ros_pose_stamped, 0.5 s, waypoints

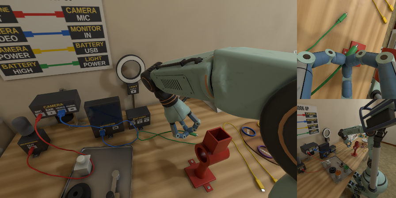R 361 -67 112, -33 -44 -83, -94 19 27, 2, tips 0 -10 132, 5 3 130, -9 6 132. Base. Camera 106 182 487, 78 -26 -56, -32 -95 0
pose: {position: {x: 0.3608, y: -0.0668, z: 0.1120}, orientation: {x: 0.632, y: -0.719, z: 0.058, w: 0.283}}
gripper: {position: 0.0015}
thumb: {thumb_x: 0.0000, thumb_y: -0.0096, thumb_z: 0.1322}
index: {index_x: 0.0053, index_y: 0.0031, index_z: 0.1297}
middle: {middle_x: -0.0087, middle_y: 0.0060, middle_z: 0.1323}
base: {forward: 0.0000, left: 0.0000, turn_left: 0.000}

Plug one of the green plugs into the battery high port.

pose: {position: {x: 0.3798, y: -0.0257, z: 0.1520}, orientation: {x: 0.414, y: -0.878, z: -0.017, w: 0.239}}
gripper: {position: 0.0000}
thumb: {thumb_x: 0.0000, thumb_y: -0.0016, thumb_z: 0.1272}
index: {index_x: -0.0018, index_y: -0.0009, index_z: 0.1247}
middle: {middle_x: 0.0013, middle_y: -0.0010, middle_z: 0.1243}
base: {forward: -0.0004, left: -0.0006, turn_left: 0.000}
